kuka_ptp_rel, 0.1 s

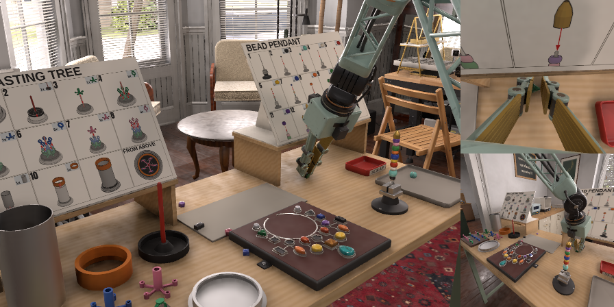R joints 38 46 87 31 25 -53, 879 -566 32, 47 -9 -88, -19 -98 0, 16. Torso joints 33. Base. Camera 7 457 559, 72 -60 -34, -65 -76 -2

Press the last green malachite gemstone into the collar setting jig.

PTP_REL {A1 0.09, A2 -0.62, A3 0.47, A4 -0.06, A5 0.14, A6 0.01}
GRIP(8.7)
